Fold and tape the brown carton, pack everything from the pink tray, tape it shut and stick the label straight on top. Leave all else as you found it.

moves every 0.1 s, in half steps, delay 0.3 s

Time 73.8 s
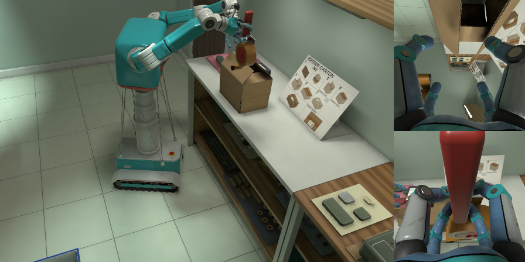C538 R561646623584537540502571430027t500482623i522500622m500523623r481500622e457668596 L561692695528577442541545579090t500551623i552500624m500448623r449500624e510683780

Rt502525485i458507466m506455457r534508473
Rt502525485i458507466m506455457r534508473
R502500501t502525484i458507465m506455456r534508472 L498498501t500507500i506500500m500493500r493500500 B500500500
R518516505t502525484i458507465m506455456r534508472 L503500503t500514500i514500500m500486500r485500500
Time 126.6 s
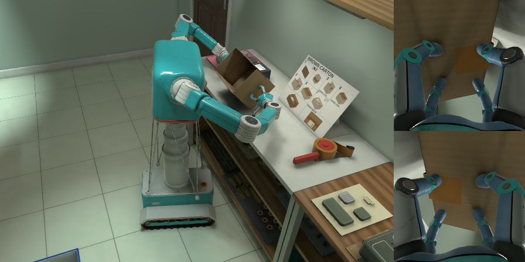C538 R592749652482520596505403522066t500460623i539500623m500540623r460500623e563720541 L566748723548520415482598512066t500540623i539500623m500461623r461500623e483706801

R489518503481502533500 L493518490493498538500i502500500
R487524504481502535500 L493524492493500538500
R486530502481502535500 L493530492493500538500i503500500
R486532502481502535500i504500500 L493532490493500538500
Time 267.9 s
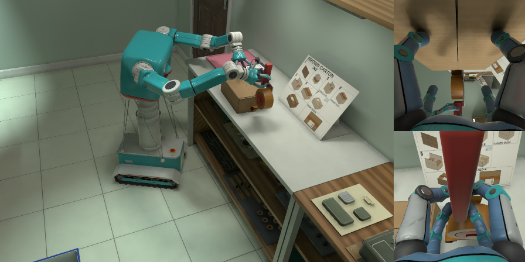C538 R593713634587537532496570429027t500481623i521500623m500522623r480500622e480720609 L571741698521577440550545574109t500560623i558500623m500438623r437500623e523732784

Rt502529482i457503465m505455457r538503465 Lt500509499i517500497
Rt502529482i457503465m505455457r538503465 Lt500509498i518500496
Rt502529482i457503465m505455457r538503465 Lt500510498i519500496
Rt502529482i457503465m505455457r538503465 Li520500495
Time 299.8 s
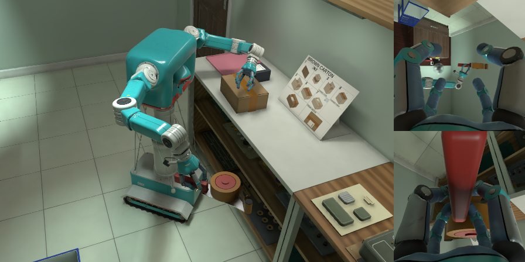C538 R531733475541591488581470550026t500481623i520500623m500521623r479500622e453694526 L570731658474557422580558516066t500540623i540500623m500461624r460500623e559724764

Rt502531478i457501461m506457461r539501466 B500522569
Rt502531478i457501461m506457461r539501466 B500525569
Rt502531478i457501461m506457461r539501466 B500528567
R501494504t502531478i457501461m506457461r539501466 B499530562
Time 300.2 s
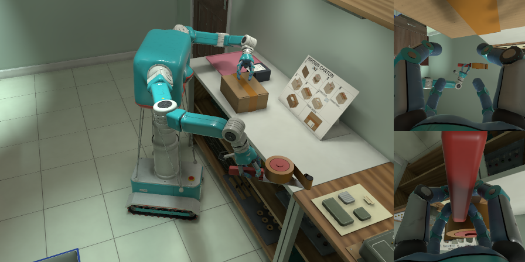C538 R580733496542591499566470569026t500481623i520500623m500521623r479500622e492694526 L572731683494557418573558535066t500540623i540500623m500461624r460500623e535724783

Rt502531478i457501461m506457461r539501466 B498532557
Rt502531478i457501461m506457461r539501466 B498535551
Rt502531478i457501461m506457461r539501466 B498538548
R501494502t502531478i457501461m506457461r539501466 B497539541
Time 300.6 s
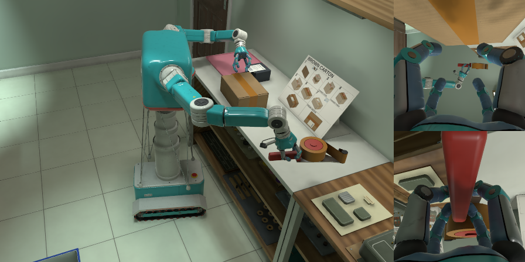C538 R617733523542591508550470581026t500481623i520500623m500521623r479500622e524694534 L569731705511557419564558550066t500540623i540500623m500461624r460500623e512724794

Rt502531478i457501461m506457461r539501466 B497541532
R493492492t502531478i457501461m506457461r539501466 B497543528
Rt502531478i457501461m506457461 B496545522
R499494498501502498500t502531478i457501461m506457461 B496546515
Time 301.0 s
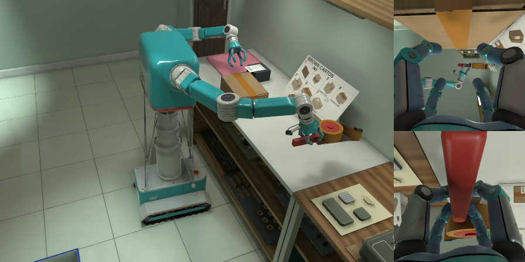C538 R639733547540591514537470588026t500481623i520500623m500521623r479500622e546694544 L565731719523557421556558559066t500540623i540500623m500461624r460500623e495724799

Rt502531478i457501461m506457461 B496546518
Rt502531478i457501461m506457461 B497547514
R498494501t502531478i457501461m506457461
R498496501t502531478i457501461m506457461
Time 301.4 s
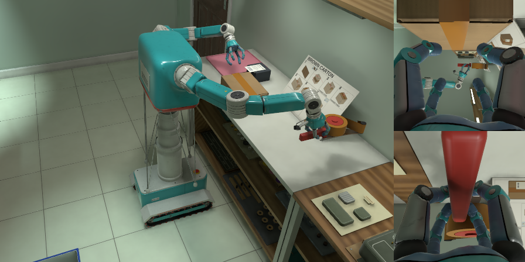C538 R644733554540590515534470589026t500481623i520500623m500521623r479500622e551694546 L563731723527557422553558561066t500540623i540500623m500461624r460500623e490724800

Rt502531478i457501461m506457461 L497496497
Rt502531478i457501461m506457461
Rt502531478i457501461m506457461
Rt502531478i457501461m506457461
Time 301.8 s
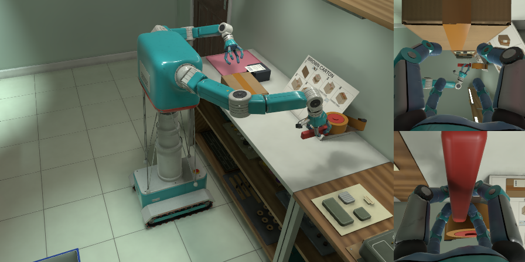C538 R645733556540590516533470590026t500481623i520500623m500521623r479500622e552694547 L562731724527557423553558562066t500540623i540500623m500461624r460500623e488724800

Rt502531478i457501461m506457461
Rt502531478i457501461m506457461
R498494499t502531478i457501461m506457461r539501465
R498496501t502531478i457501461m506457461r539501465 B500500500
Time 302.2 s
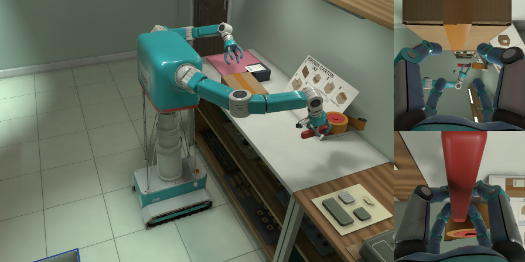C538 R646733557539590516532470590026t500481623i520500623m500521623r479500622e553694547 L562731724528557423552558562066t500540623i540500623m500461624r460500623e487724800

R496512499t502531478m506457461
R493532498t502531478m506457461
R491554490501502498500t502532478m506457461 L497496497
R491568490t502532478m506457461
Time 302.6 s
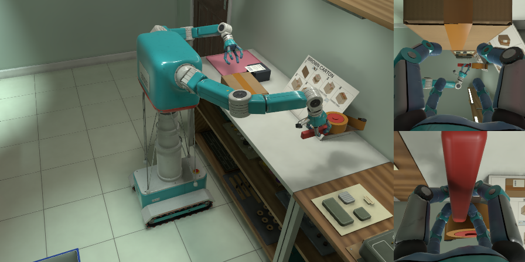C538 R646735557539590516532470590026t500481623i520500623m500521623r479500622e552694547 L562731725528557423552558563066t500540623i540500623m500461624r460500623e487724800

R491574492t502531478m506457461 L499498498
R494574493t502531478m506457461
R495576497t502532478m506457461
R495572497t502532478m506457461
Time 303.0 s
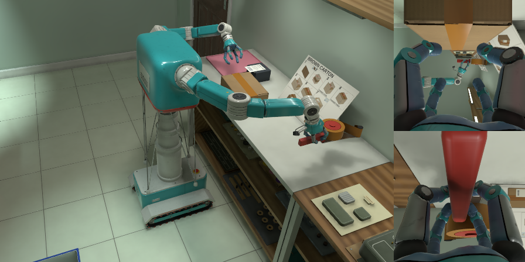C538 R644750555540590516533470590026t500481623i520500623m500521623r479500622e551698545 L562731724528557423552558562066t500540623i540500623m500461624r460500623e487724800

R498558499t502532478m506457461
R498540499t502531478m506457461
R498520501t502532478m506457461
Rt502532478m506457461
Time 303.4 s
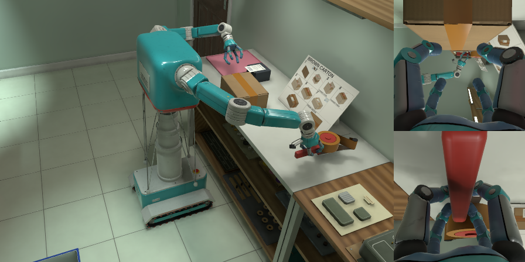C538 R644766555540590516533470590026t500481623i520500623m500521623r479500622e551705545 L562731724528557423552558562066t500540623i540500623m500461624r460500623e487724800

R501492502t502532478m506457461 L496496501
Rt502532478m506457461
R501494502t502532478m506457461
R499498502t502532478m506457461
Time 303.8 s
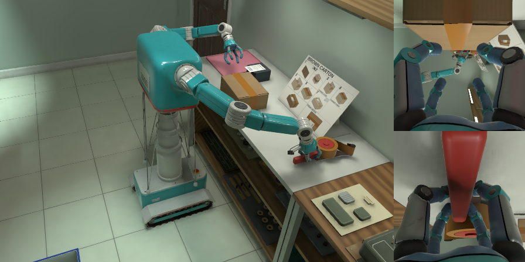C538 R644770555540590516533470589026t500481623i520500623m500521623r479500622e551706546 L562731724528557423552558562066t500540623i540500623m500461624r460500623e487724800

R498502501t502532478m506457461
R498506499t502532478m506457461
R498506499t502532478m506457461r540500465
R498494499t502532478m506457462
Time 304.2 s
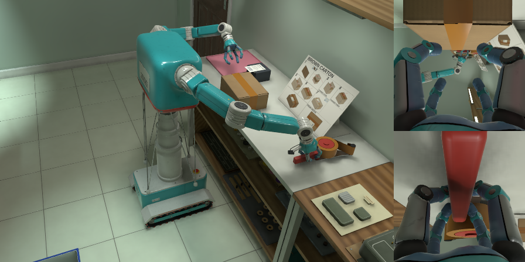C538 R644770555540590516533470589026t500481623i520500623m500521623r479500622e551707546 L562731724528557423552558562066t500540623i540500623m500461624r460500623e487724800

R498494501t502532478m506457462
Rt502532478m506457462
Rt502532478m506457462
Rt502532478m506457462
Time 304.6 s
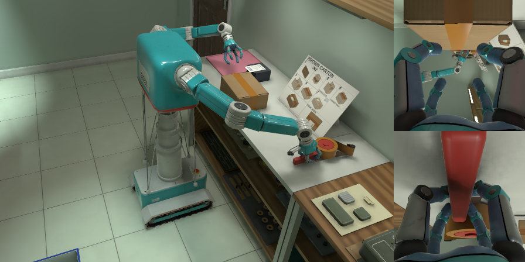C538 R644771555540590516533469589026t500481623i520500623m500521623r479500622e551707546 L562731724528557423552558562066t500540623i540500623m500461624r460500623e487724800

Rt502532478m506457462
Rt501530479i458500463m504457462r539500467
R500496500500500500500t501516492i475500487m502476487r522500488
Rt500499500i499500500m500500501r500500501
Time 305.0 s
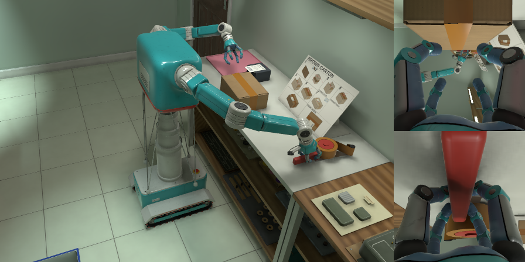C538 R644771555540590516533470589026t500481623i520500623m500521623r479500622e551707546 L562731724528557423552558562066t500540623i540500623m500461624r460500623e487724800

Rt500499500i501500500m500502500r498500500
Rt500498500i502500500m500502500r497500500
Rt500497500i503500500m500503499r497500499
Rt500491499i508500499m500508499r491500499
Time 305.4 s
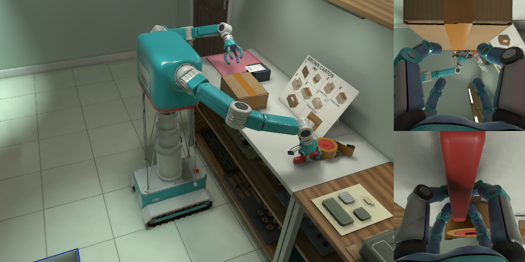C538 R644770555539591516533470589030t500479623i523500624m500523624r478500623e552707546 L562731724528557423552558562066t500540623i540500623m500461624r460500623e487724800

Rt500481499i518500499m500518499r480500500
Ri517500499m500516499r483500500
Rt500490500i510500500m500510500r491500501
Rt500498500m500503500
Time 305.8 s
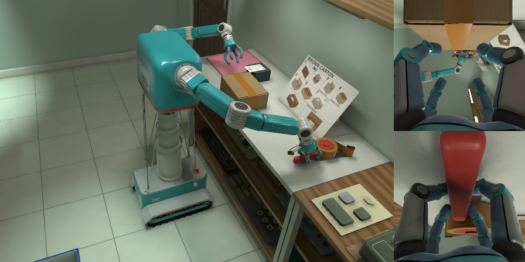C538 R644771555540590516533470589041t500473623i527500623m500528623r472500622e552707546 L562731724528557423552558562066t500540623i540500623m500461624r460500623e487724800

hold
Ri499500500r501500500
R498482499
R495454497
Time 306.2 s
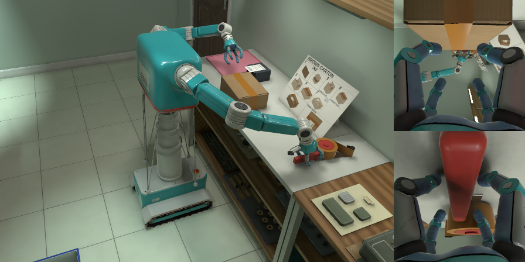C538 R644771555540590516533470589067t500460623i540500623m500540623r460500623e552707546 L562731724528557423552558562066t500540623i540500623m500461624r460500623e487724800

R495428497
R496410499
R498418499
R498436499
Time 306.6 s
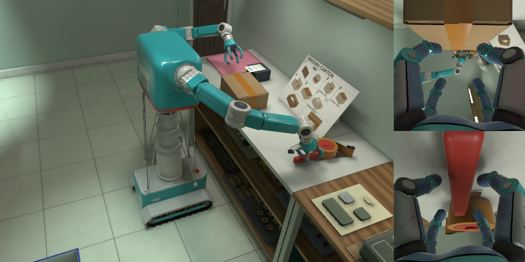C538 R643762555540590516533470589067t500460623i540500623m500540623r460500623e550703545 L562731724528557423552558562066t500540623i540500623m500461624r460500623e487724800

R498462499
hold
R500496500
hold
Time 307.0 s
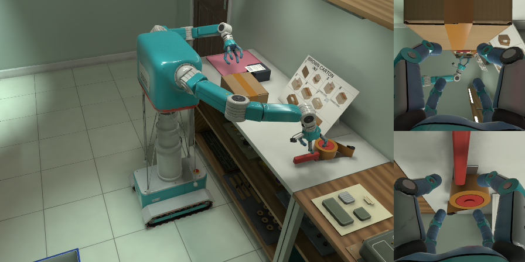C538 R643749555540590516533470589067t500460623i540500623m500540623r460500623e549696545 L562731724528557423552558562066t500540623i540500623m500461624r460500623e487724800

hold
R498496499
L499502498
L502520491
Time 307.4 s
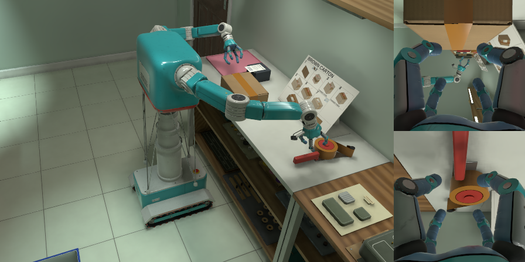C538 R643748555540590516533470589067t500460623i540500623m500540623r460500623e550697545 L562731724528557423552558562066t500540623i540500623m500461624r460500623e487724800

L502540487
L504548484500502500500
L504548484
L506546484
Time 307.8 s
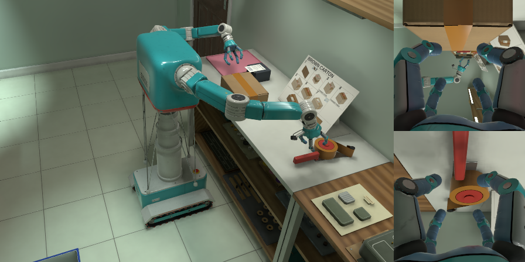C538 R643748555540590516533470589067t500460623i540500623m500540623r460500623e549696545 L562736722528557423552558562066t500540623i540500623m500461624r460500623e487727799

L505544482
L507538475
L510528470501502498500
L510514470
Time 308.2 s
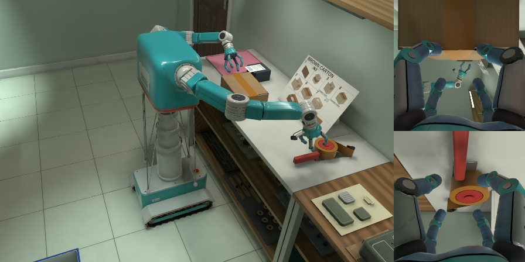C538 R643748555540590516533470589067t500460623i540500623m500540623r460500623e549696545 L564745719527557422553559561066t500540623i540500623m500461624r460500623e488733796

L507502475500500500500
L507498475
L510496470
L509496468
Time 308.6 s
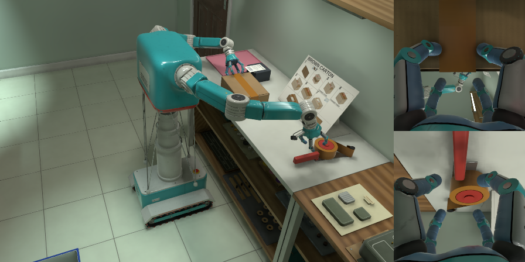C538 R643748555540590516533470589067t500460623i540500623m500540623r460500623e549696545 L566751713527557422554558561066t500540623i540500623m500461624r460500623e491735792

L509498468i499500500
L509498468
L510498470
L508498477e515492489
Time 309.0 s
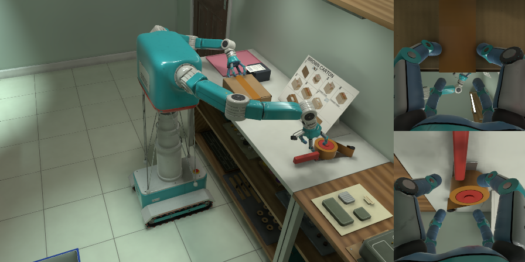C538 R643748555540590516533470589067t500460623i540500623m500540623r460500623e549696545 L568751707527557422554558561066t500540623i540500623m500461624r460500623e495735789

L503494489e508492498
L495482510
L489468524
L489446526
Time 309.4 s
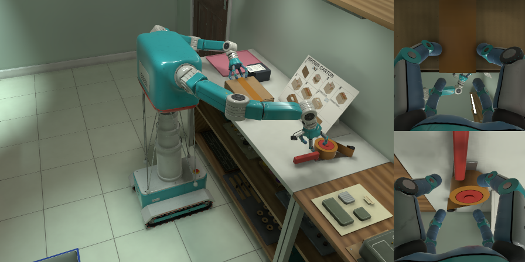C538 R643748555540590516533470589067t500460623i540500623m500540623r460500623e549696545 L570751702527557423553558561066t500540623i540500623m500461624r460500623e499734786

L493432519
L495440510
L495458506
L497476503
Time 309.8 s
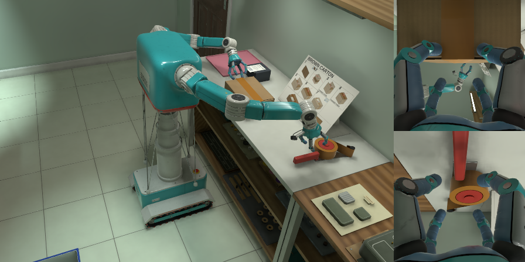C538 R643748555540590516533470589067t500460623i540500623m500540623r460500623e549696545 L568741707527557423554558561066t500540623i539500623m500461624r460500623e498729790

hold
hold
hold
hold
